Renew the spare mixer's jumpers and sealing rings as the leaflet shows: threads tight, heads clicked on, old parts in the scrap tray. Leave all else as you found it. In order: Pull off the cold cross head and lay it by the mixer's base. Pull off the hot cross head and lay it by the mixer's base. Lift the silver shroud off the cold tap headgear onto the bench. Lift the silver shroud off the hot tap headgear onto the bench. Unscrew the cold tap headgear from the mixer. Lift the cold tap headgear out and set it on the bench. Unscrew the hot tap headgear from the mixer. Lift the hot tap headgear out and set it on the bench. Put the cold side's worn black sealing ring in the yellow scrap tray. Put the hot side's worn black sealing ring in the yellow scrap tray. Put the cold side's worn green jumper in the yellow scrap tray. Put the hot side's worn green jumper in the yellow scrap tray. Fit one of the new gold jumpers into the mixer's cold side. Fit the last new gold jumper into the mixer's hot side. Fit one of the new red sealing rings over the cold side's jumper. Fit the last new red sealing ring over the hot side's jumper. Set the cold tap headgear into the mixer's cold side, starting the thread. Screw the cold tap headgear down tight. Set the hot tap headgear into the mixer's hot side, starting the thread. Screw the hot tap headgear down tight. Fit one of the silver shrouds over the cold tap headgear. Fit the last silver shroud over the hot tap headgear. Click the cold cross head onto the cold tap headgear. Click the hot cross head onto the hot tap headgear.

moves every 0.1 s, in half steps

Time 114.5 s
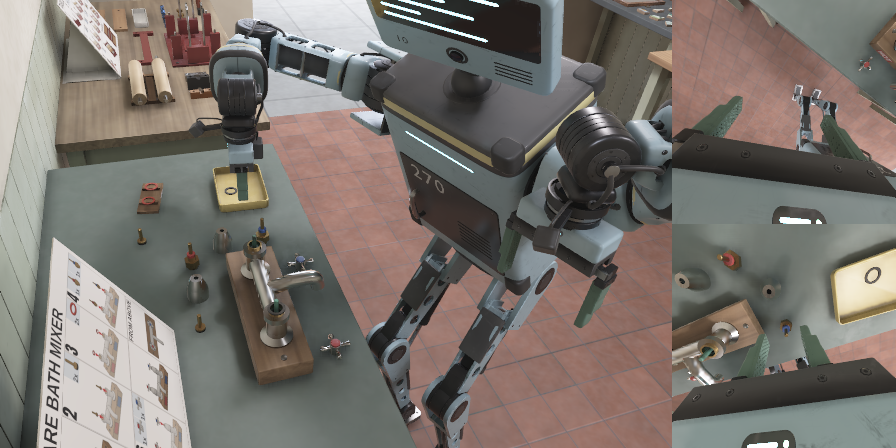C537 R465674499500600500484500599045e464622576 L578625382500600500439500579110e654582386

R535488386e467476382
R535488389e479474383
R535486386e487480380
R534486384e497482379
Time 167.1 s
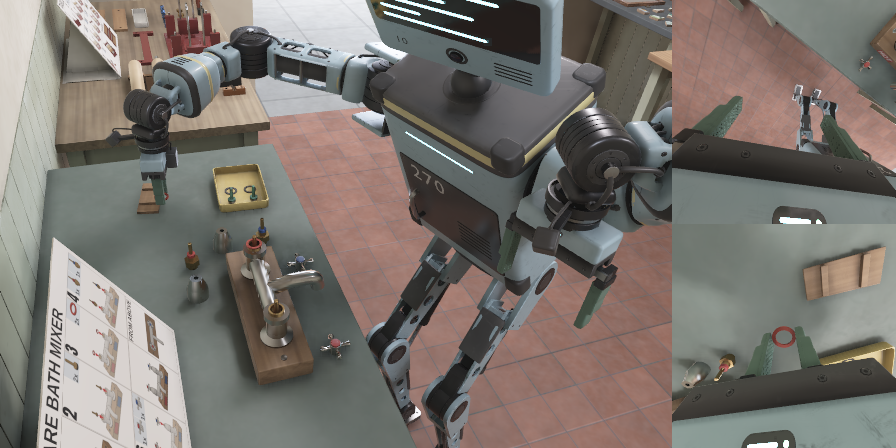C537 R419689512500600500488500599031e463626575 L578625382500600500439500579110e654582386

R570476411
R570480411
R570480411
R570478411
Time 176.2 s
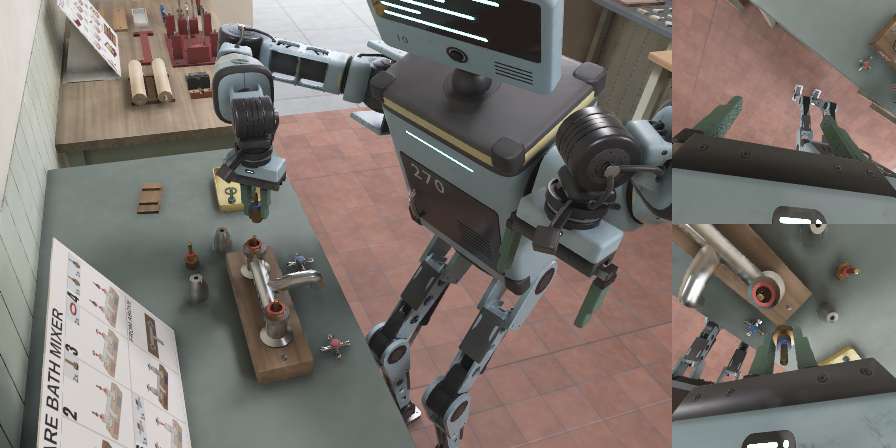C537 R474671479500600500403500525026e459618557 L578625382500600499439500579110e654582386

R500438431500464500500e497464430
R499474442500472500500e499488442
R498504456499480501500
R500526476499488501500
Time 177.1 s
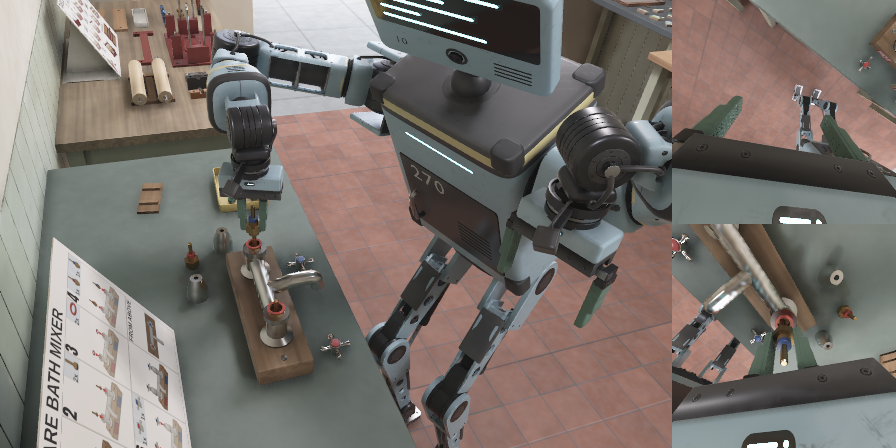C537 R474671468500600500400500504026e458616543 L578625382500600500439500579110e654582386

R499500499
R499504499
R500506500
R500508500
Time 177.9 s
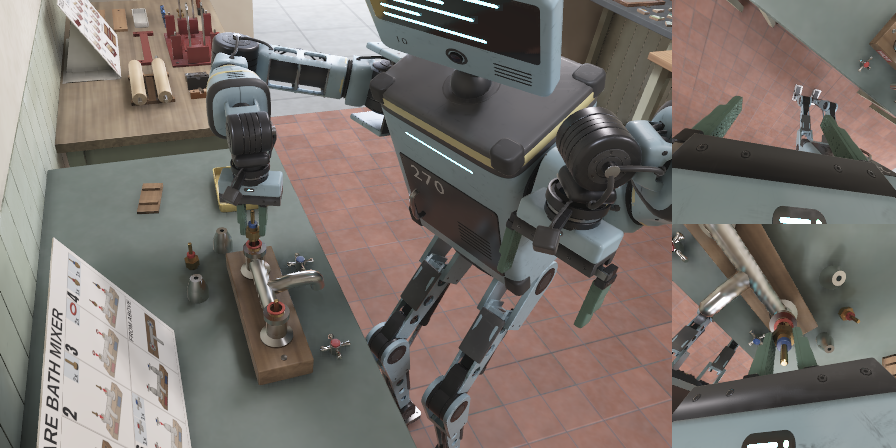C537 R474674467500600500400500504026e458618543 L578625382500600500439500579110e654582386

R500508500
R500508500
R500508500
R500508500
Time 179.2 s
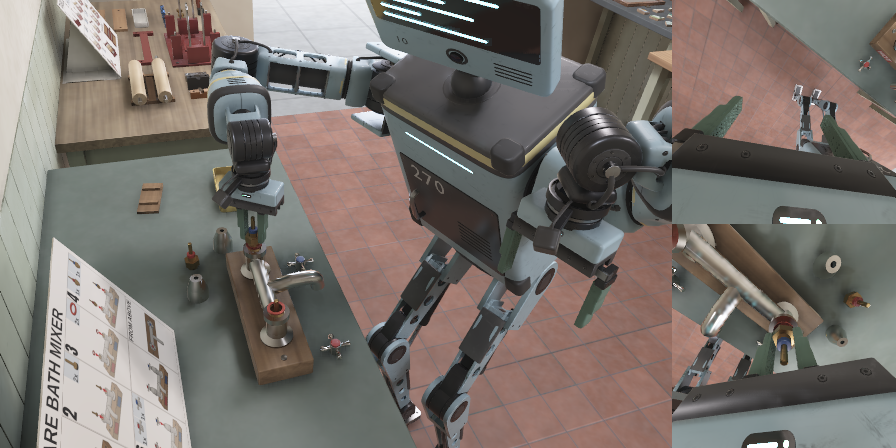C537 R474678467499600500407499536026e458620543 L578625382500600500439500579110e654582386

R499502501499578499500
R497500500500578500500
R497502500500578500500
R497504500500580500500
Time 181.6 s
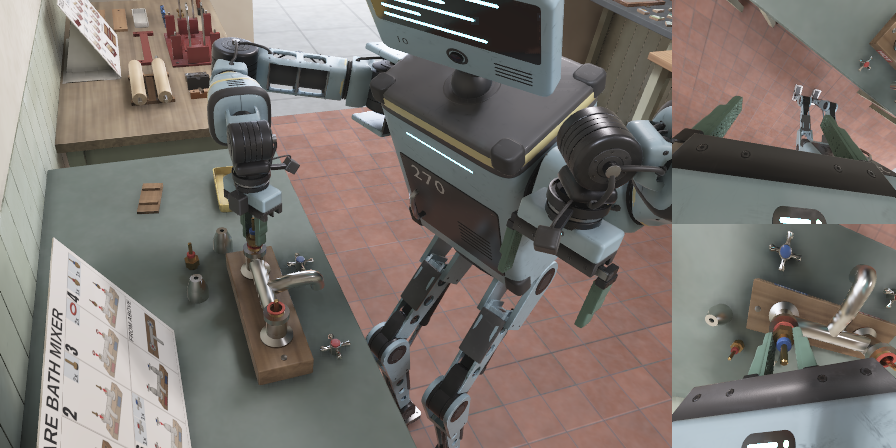C537 R474678468500600500569500428026e458621543 L578625382500600500439500579110e654582386

R496502498500580500500
R496502498500578500500
R496504498500578500500
R496504498500580500500
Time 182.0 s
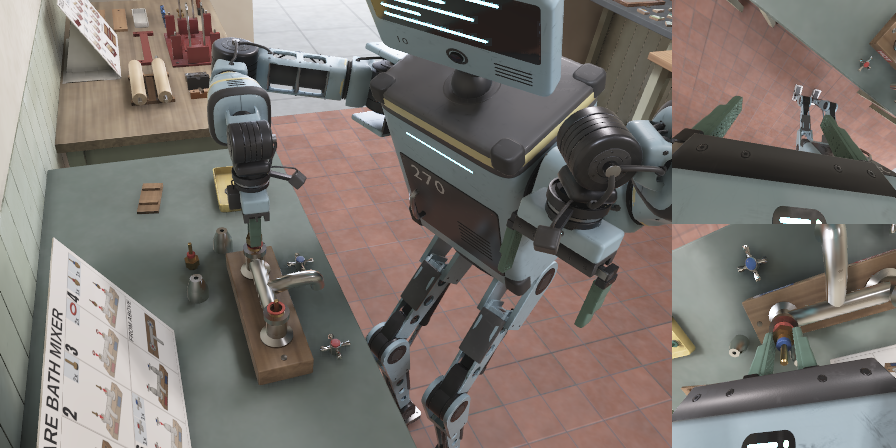C537 R474678468500600500516500401026e458621543 L578625382500600500439500579110e654582386

R496502498500580500500
R496502498500578500500
R496504498500580500500
R497504500500580500500
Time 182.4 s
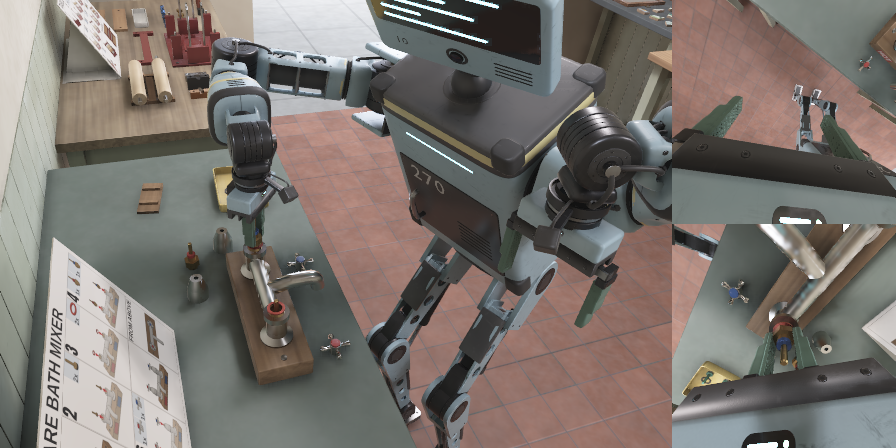C537 R474678467500600500458500409026e458621543 L578625382500600500439500579110e654582386

R497502500500578500500
R497502500500578500500
R497502500500556500500
R497502500500524500500
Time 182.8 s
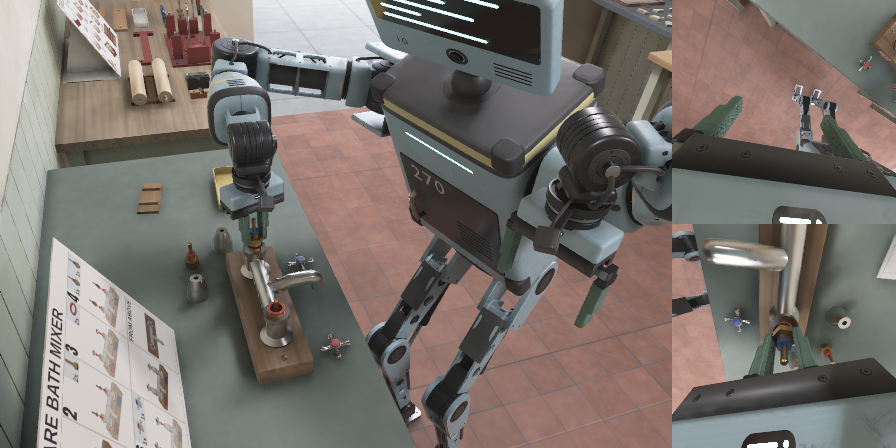C537 R474678467500600500418500443026e458621543 L578625382500600500439500579110e654582386

hold
hold
R500500500500500500515
hold
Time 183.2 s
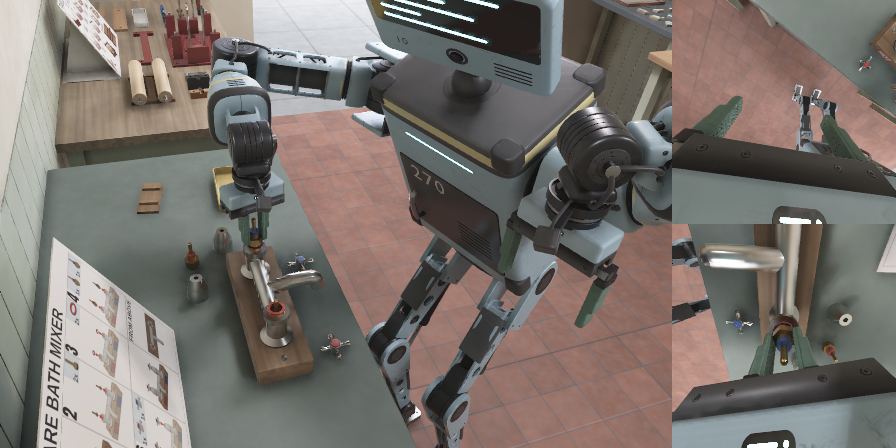C537 R474678467500600500417500445027e458621543 L578625382500600500439500579110e654582386

hold
hold
R500500500500486500500
R497502500500448500500
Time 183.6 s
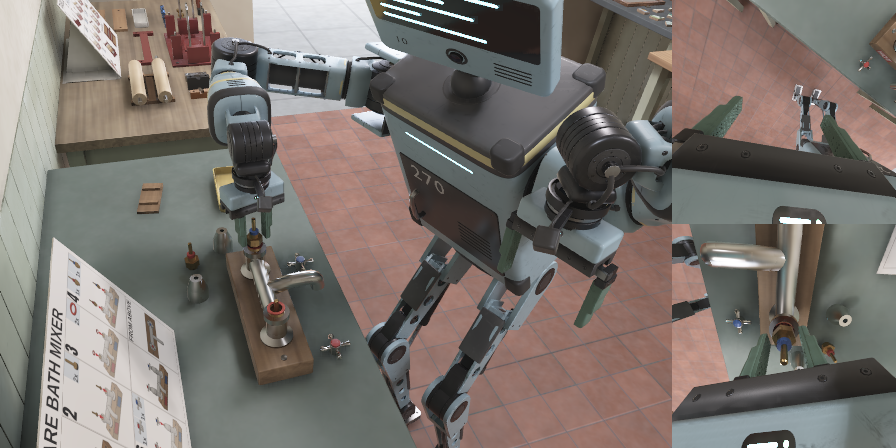C537 R474679467500600500419500441041e458621543 L578625382500600500439500579110e654582386

R497502500500412500500
R499502501500400500500
R500502500500398500500e500500500
R500500500500396500500
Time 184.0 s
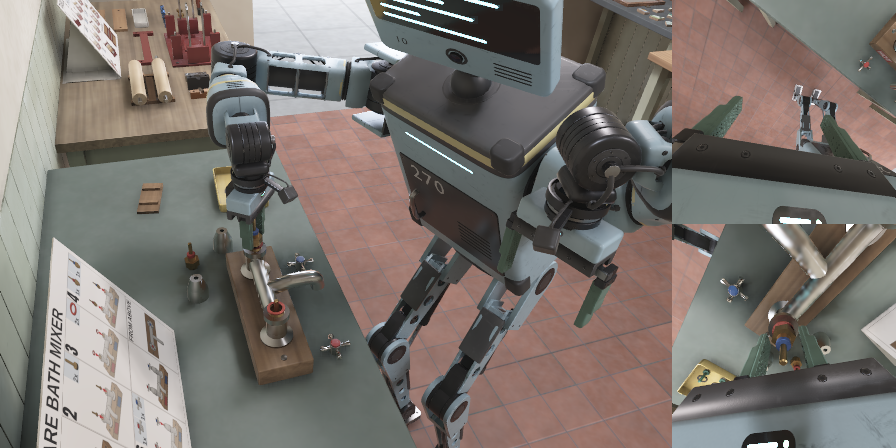C537 R474679468500600500477500403041e458622543 L578625382500600500439500579110e654582386

R500498500499396501500
R500500500500396500500
R500500500500396500500e500500497
R500500500500398500500
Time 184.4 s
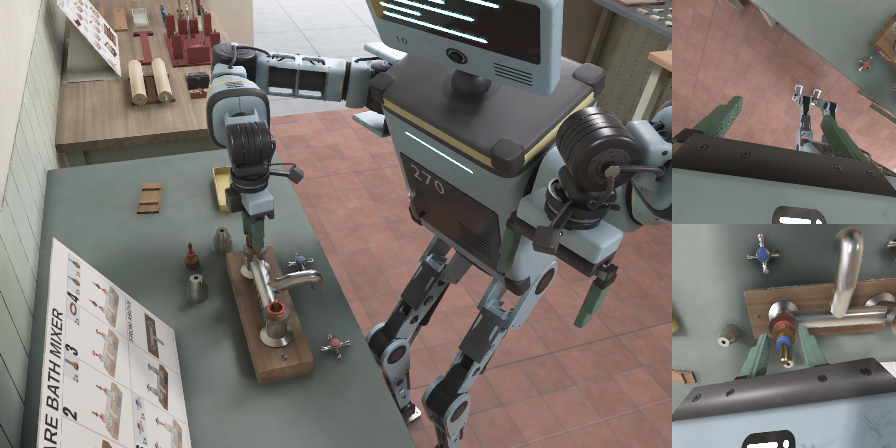C537 R474679467500600500553500415041e458623543 L578625382500600500439500579110e654582386

R500500500500396500500
R500500500500396500500
R500500500500396500500e500500500
R500500500500396500500
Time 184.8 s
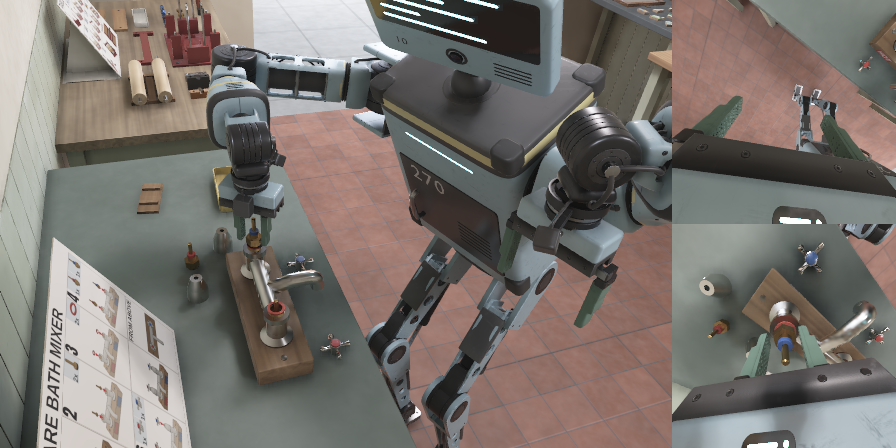C537 R474679468500600501598500479041e458624543 L578625382500600500439500579110e654582386

R500500500500398500500
R500502500499398499500
R500500500499396499500e500500503
R500500500500396500500
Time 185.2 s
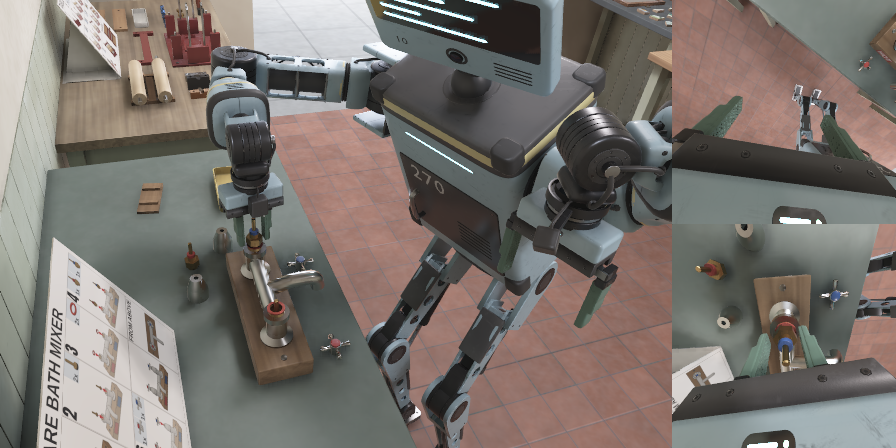C537 R474679468500600500584499554041e458624543 L578625382500600500439500579110e654582386

R500498500499396501500
R500500500500396500500
R500500500500396500500e500500500
R500500500500396500500
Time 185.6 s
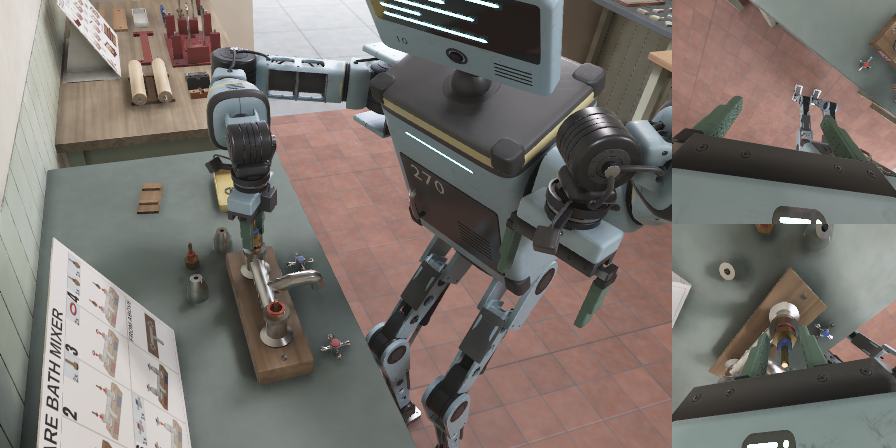C537 R474679467500600500520500598041e458625543 L578625382500600500439500579110e654582386

R500500500500398500500
R500500500500396500500
R500500500500396500500e500498500
R500500500500398500500
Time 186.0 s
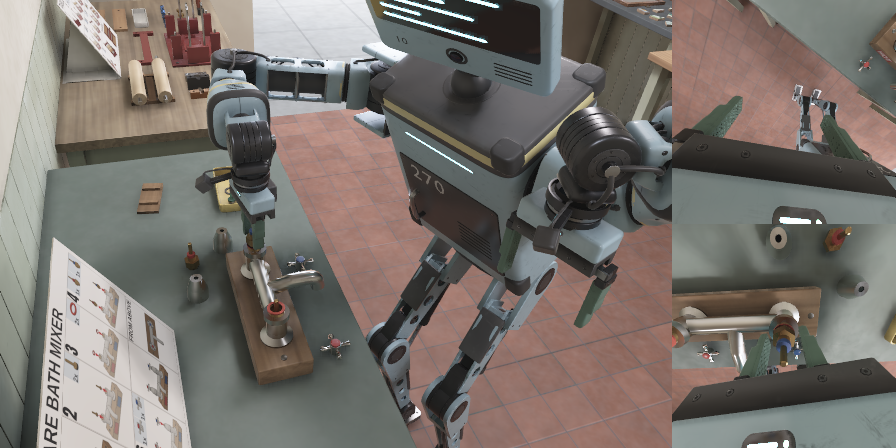C537 R474679467500600500445500583041e457626543 L578625382500600500439500579110e654582386

R500500500500406500500
R500500500500436500500
R500500500500466500500
R500500500500486500500
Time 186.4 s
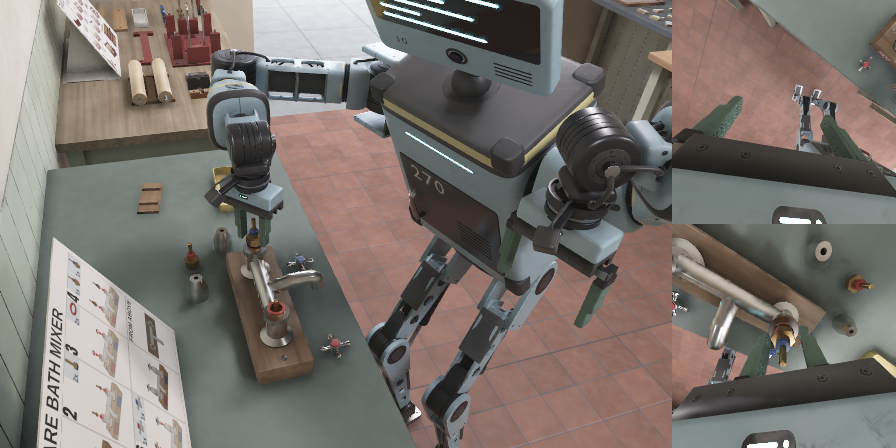C537 R474679467500600500411500546041e457626543 L578625382500600500439500579110e654582386

hold
hold
R500500500500500500460
hold
hold
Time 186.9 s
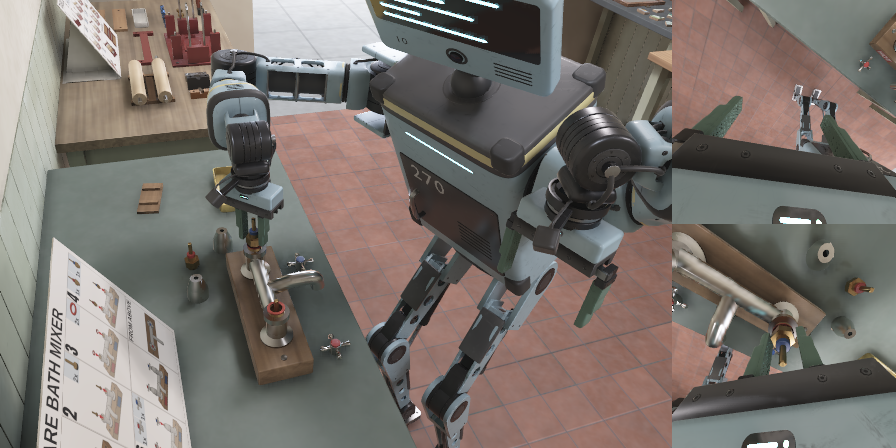C537 R474679467500600500410500544028e457626543 L578625382500600500439500579110e654582386

hold
R497500500500514500500
R497500500501554501500
R499500501501590501500e500492500
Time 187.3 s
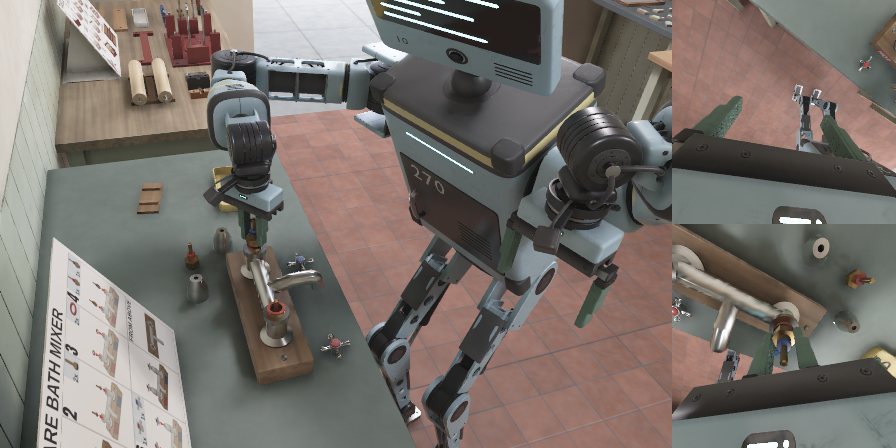C537 R474679467500600500420500559027e457627543 L578625382500600500439500579110e654582386

R499500501500604500500
R499500501500608500500
R499500501501606501500
R499500501500606500500e502492496
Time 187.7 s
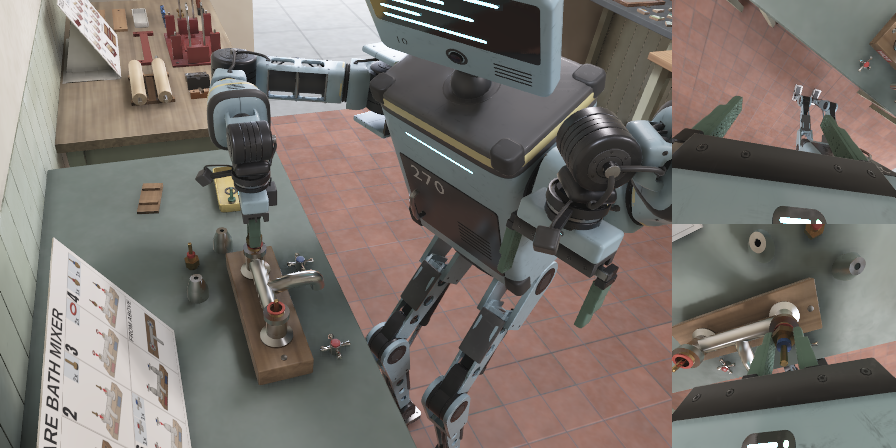C537 R474679467500600500487500599027e457626543 L578625382500600500439500579110e654582386

R497500500500606500500
R499500499500606500500
R499500499500604500500
R499500499501604499500e500494497
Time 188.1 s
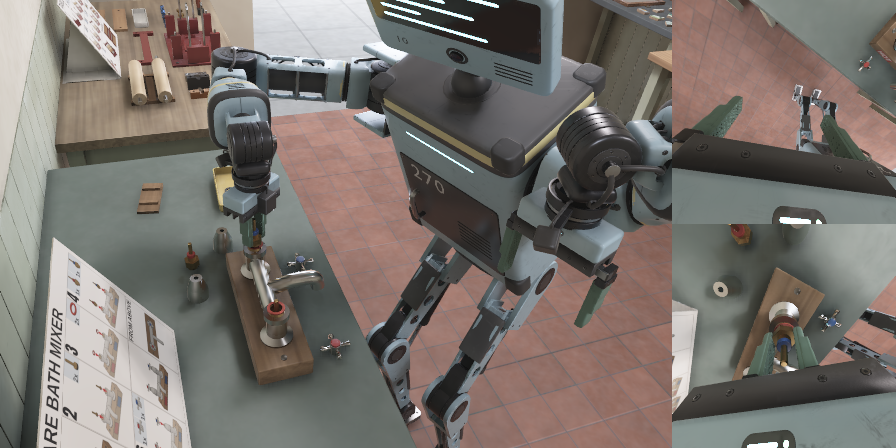C537 R474679468500600500562500578027e458625543 L578625382500600500439500579110e654582386

R499500499501606499500
R499500499500606500500
R499500499500606500500
R499500499500606500500e500492503
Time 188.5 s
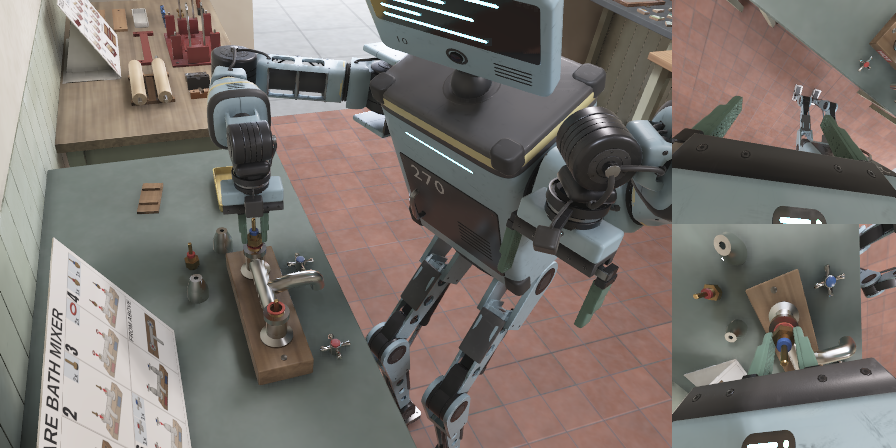C537 R474679468500600500600500509027e458625543 L578625382500600500439500579110e654582386

R497500497500606500500
R497500497500606500500
R496500498500606500500
R496500498500606500500e501492499
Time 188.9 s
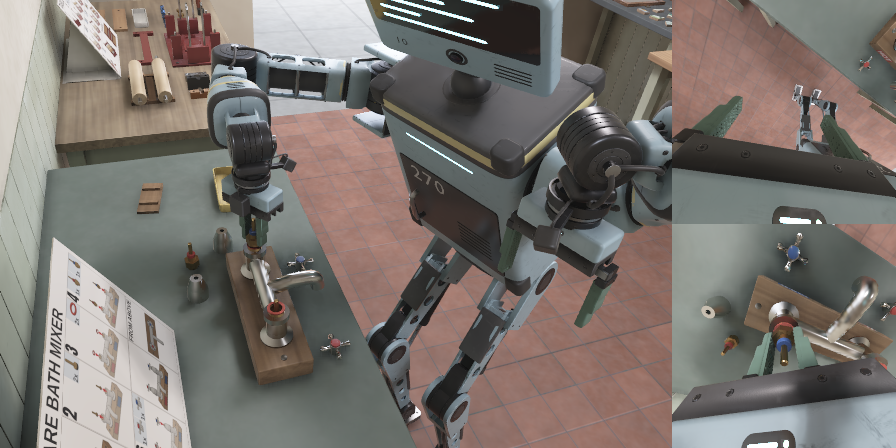C537 R474679468501600500576500435027e458624543 L578625382500600500439500579110e654582386

R496500498500606500500
R496500498499606501500
R496500498501606501500
R496500498501606501500e500492500
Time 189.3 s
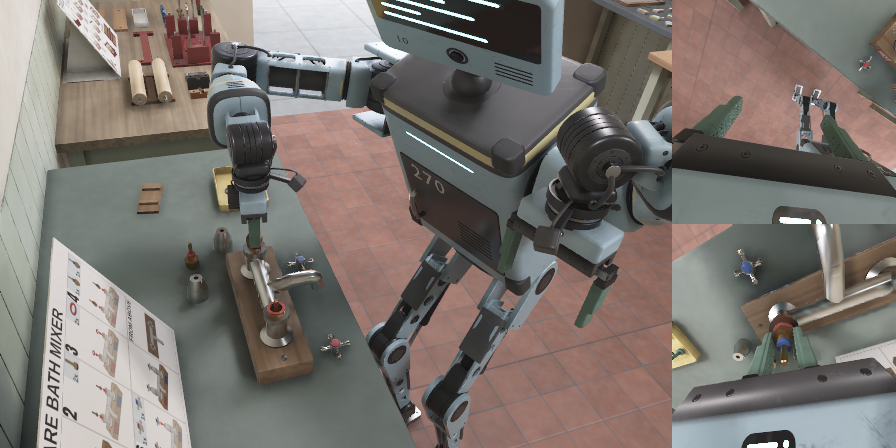C537 R474679468501600500506500400027e458623543 L578625382500600500439500579110e654582386

R496500498500606500500
R496500498500606500500
R497500500501606501500
R497500500501592501500e502490496
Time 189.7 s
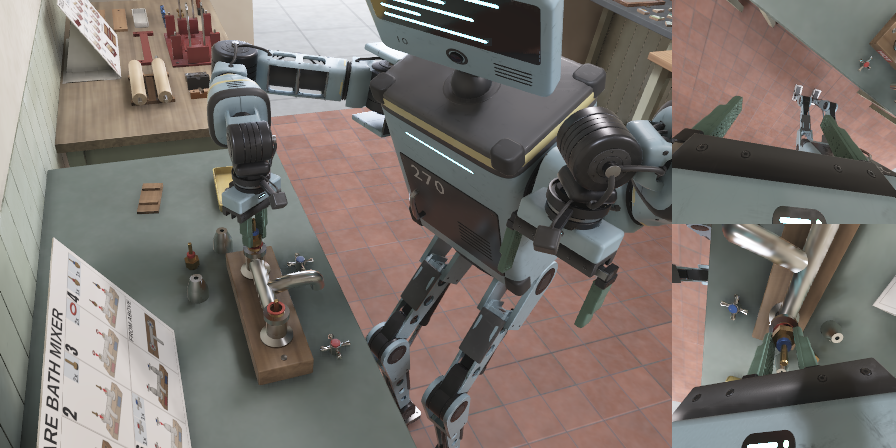C537 R474679467500600500432500427027e458622543 L578625382500600500439500579110e654582386

R497500500500554500500
hold
hold
hold
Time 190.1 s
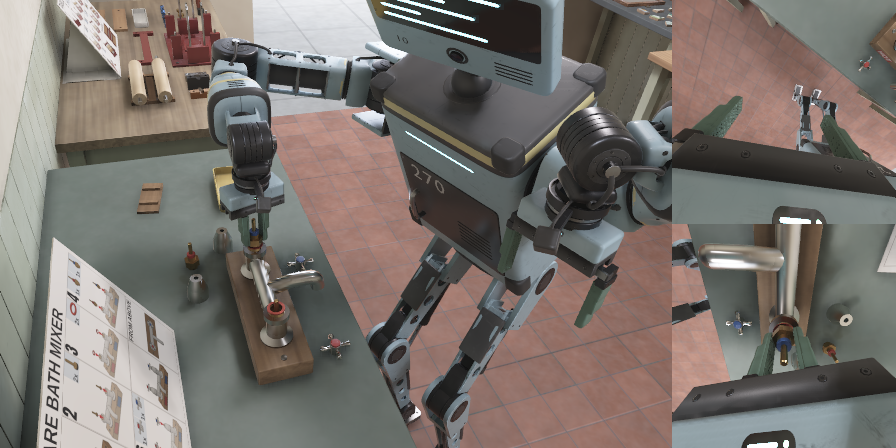C537 R474679467500600500416500445027e458621543 L578625382500600500439500579110e654582386

R497500500501500501513
hold
R497500500500498500500
hold
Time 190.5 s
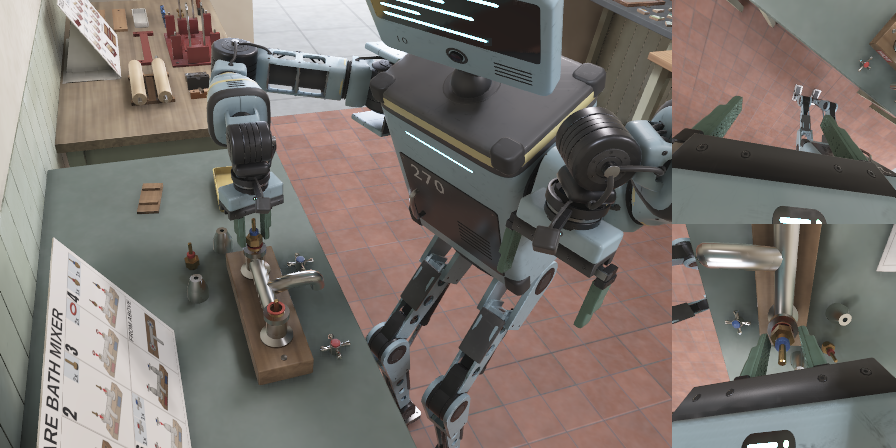C537 R473679467500600500417500445040e458621543 L578625382500600500439500579110e654582386

R500500500500486500500
R500500500500448500500
R500500500500412500500
R500500500500398500500
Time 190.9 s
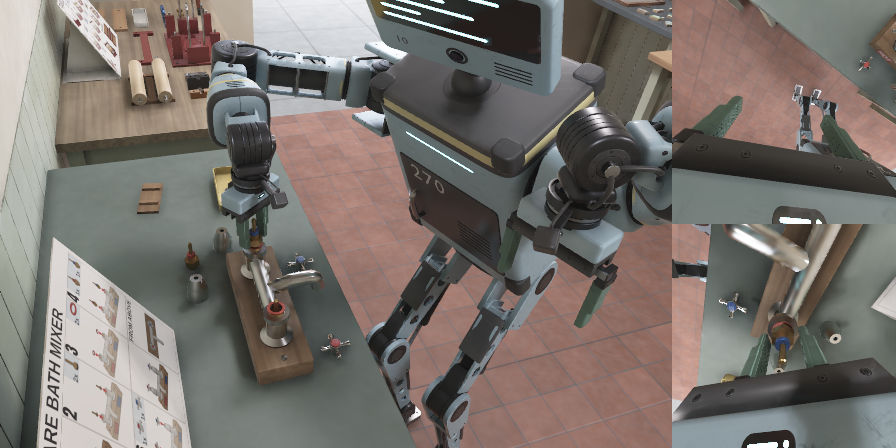C537 R474679467500600500450500413040e458622543 L578625382500600500439500579110e654582386

R500500500500396500500e500500497
R500500500500396500500
R500498500500396500500
R500500500500396500500
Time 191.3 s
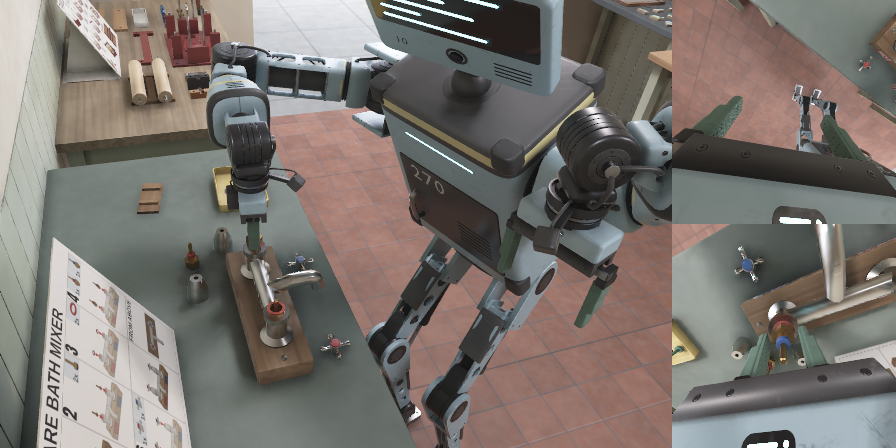C537 R474679467500600500527500404040e458623543 L578625382500600500439500579110e654582386

R500500500499398501500e500500500
R500500500500396500500
R500500500500396500500
R500500500500396500500
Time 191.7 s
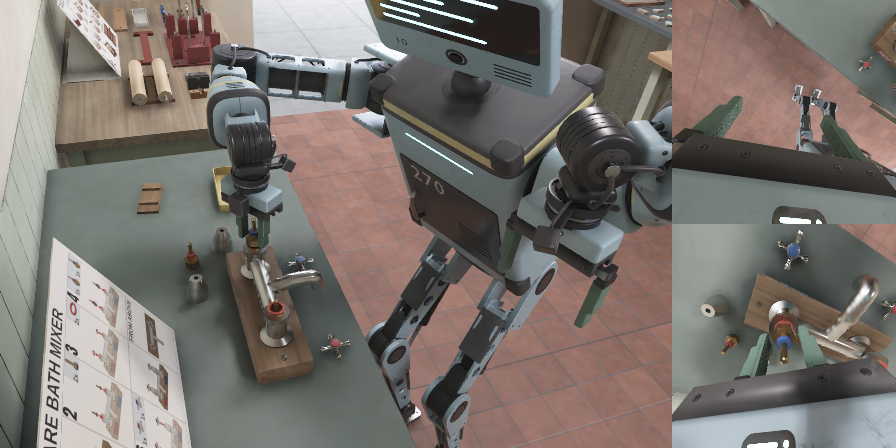C537 R474679467500600500587500451040e458624543 L578625382500600500439500579110e654582386

R501500501500396500500e500500503
R500500500500396500500
R500500500500398500500
R500500500500396500500
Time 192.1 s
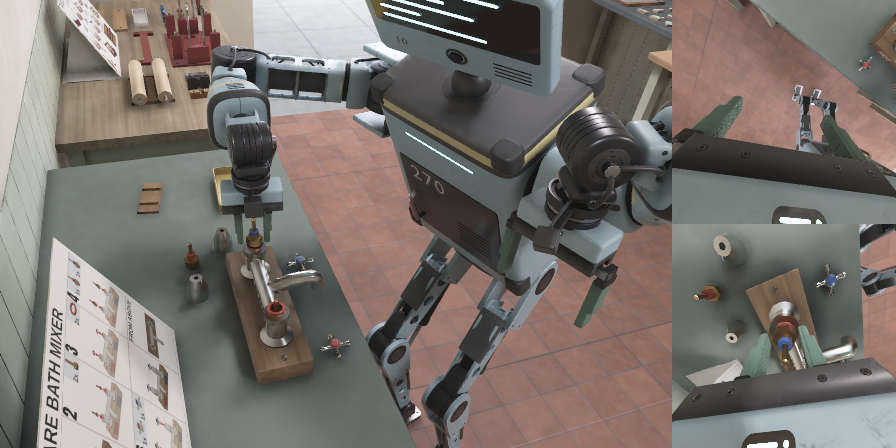C537 R474679467500600501596500528040e458624543 L578625382500600500439500579110e654582386

R500498500499396499500e500500503
R500500500500398500500
R500500500500398500500
R500500500500396500500e500500500
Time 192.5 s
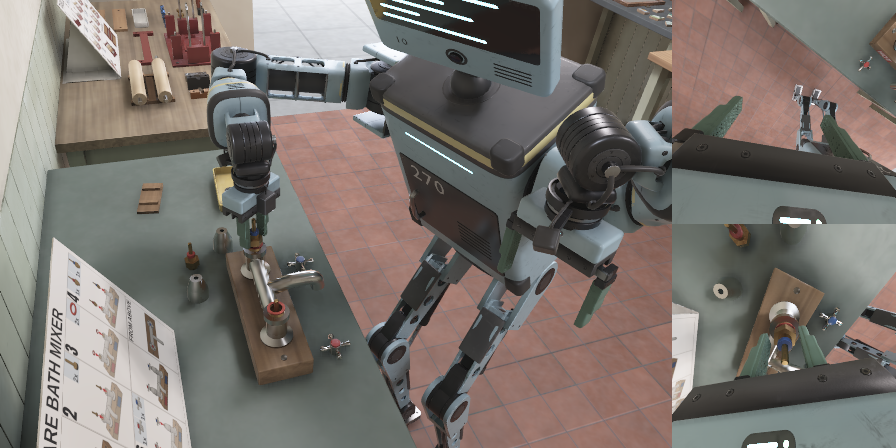C537 R474679467500600500548500588040e457625543 L578625382500600500439500579110e654582386

R500500500500396500500
R500500500500396500500
R500500500500396500500
R500500500500396500500e500500500
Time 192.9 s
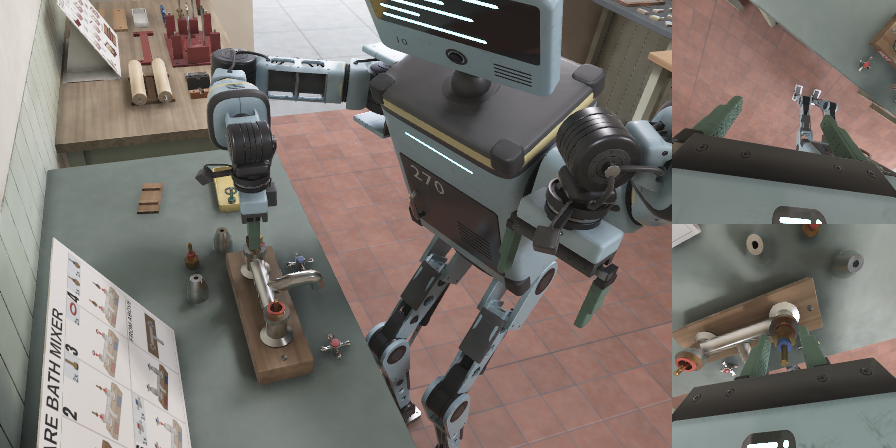C537 R474679467500600500471500596040e457626543 L578625382500600500439500579110e654582386

R500500500500398500500
R500500500500398500500
R500500500500406500500
R500500500500436500500e500496500
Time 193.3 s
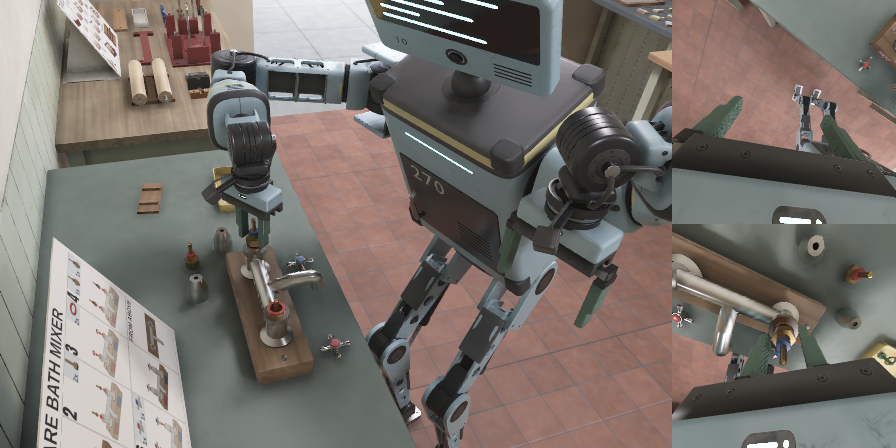C537 R474679467500600500415500553040e457627543 L578625382500600500439500579110e654582386

R500500500500466500500
R500500500500486500500
hold
hold
R500500500500500500460
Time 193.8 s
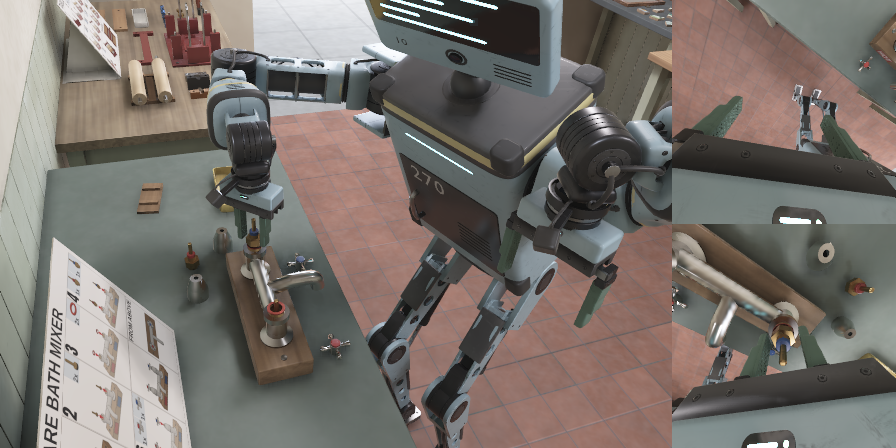C537 R474679467500600500410500544040e457626543 L578625382500600500439500579110e654582386

hold
hold
hold
R499500501501514501500
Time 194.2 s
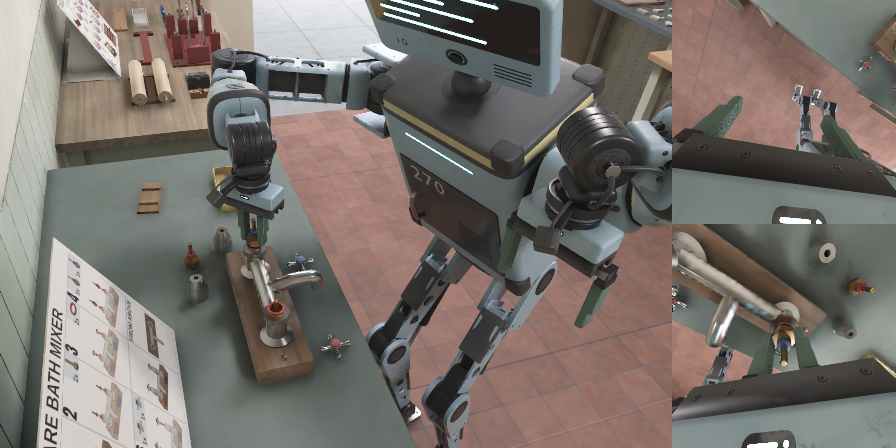C537 R474679467500600500410500544027e457626543 L578625382500600500439500579110e654582386

R499500501501554501500
R499500501500590500500
R499500501500604500500
R499500501500606500500e501490499
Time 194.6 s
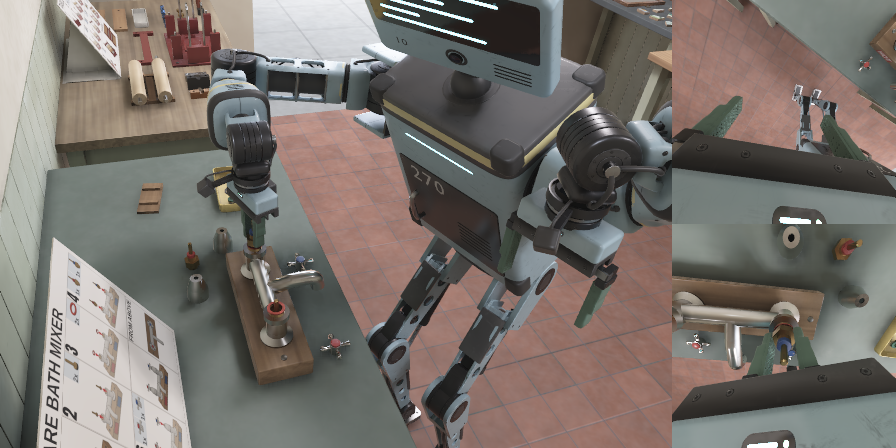C537 R474679467500600500449500586027e457626543 L578625382500600500439500579110e654582386

R499500501500606500500
R500500500500606500500
R500500500500606500500
R500500500500604500500
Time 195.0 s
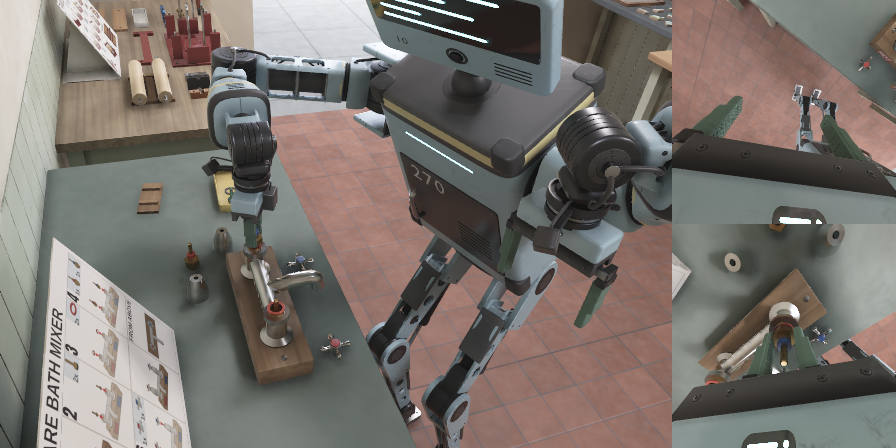C537 R474679468500600500527500596027e458625543 L578625382500600500439500579110e654582386

R500500500500606500500e500494500
R499500499501606499500
R499500499501606499500
R499500499500606500500
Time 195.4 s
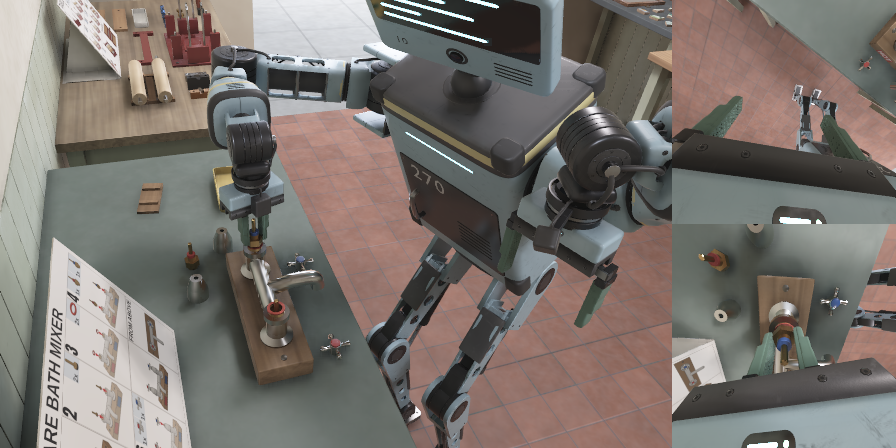C537 R474679468500600500588500548027e458625543 L578625382500600500439500579110e654582386

R499500499500606500500e500492503
R499500499500606500500
R499500499500606500500
R497500497500606500500
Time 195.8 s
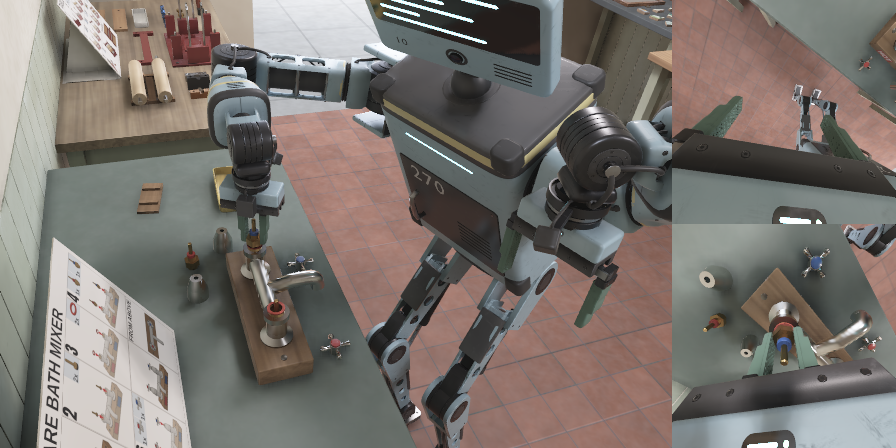C537 R474679468500600500595500470027e458624543 L578625382500600500439500579110e654582386

R497500497500606500500
R497500497500606500500e500494503
R496500498500604500500
R496500498500606500500
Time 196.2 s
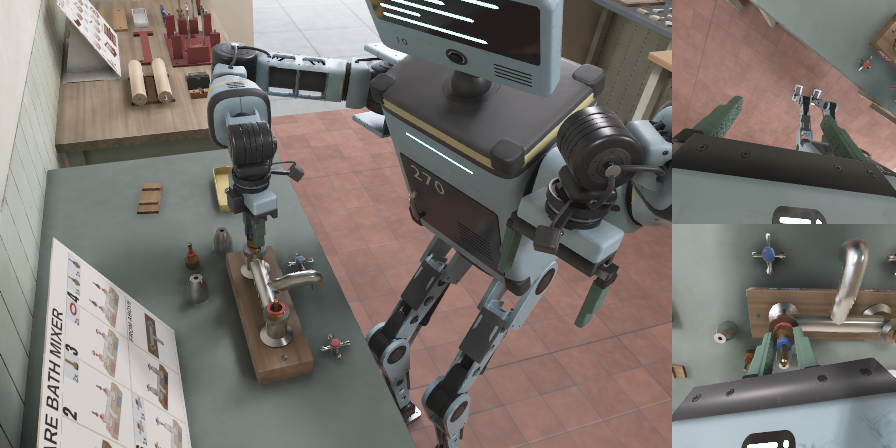C537 R474679468500600500545500410027e458623543 L578625382500600500439500579110e654582386

R496500498500606500500e501492499
R496500498500606500500
R496500498500606500500
R497500500501606501500
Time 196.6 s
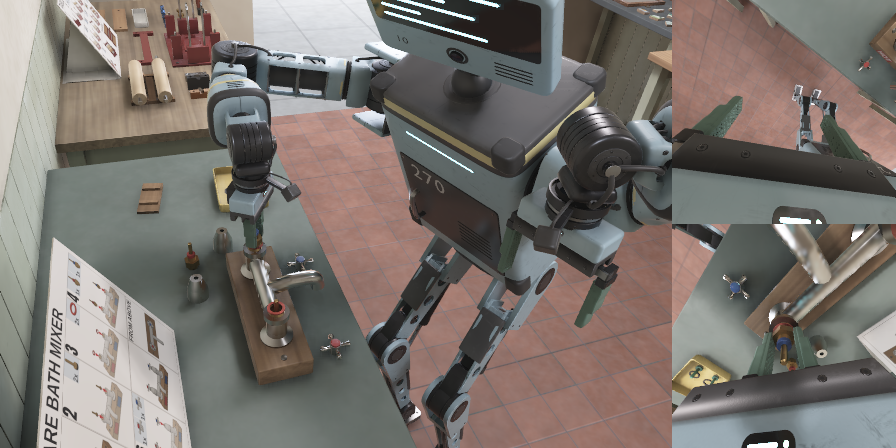C537 R474679467501600500466500406027e458622543 L578625382500600500439500579110e654582386

R497500500501606501500e500490503
R497500500501594501500
R497500500500554500500
R497500500500516500500
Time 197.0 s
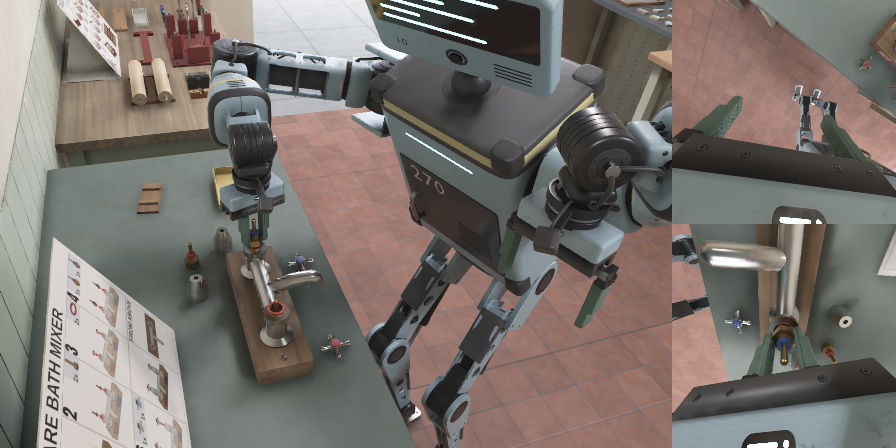C537 R474679467500600500417500444027e458621543 L578625382500600500439500579110e654582386

hold
hold
R497500500500500500513
hold
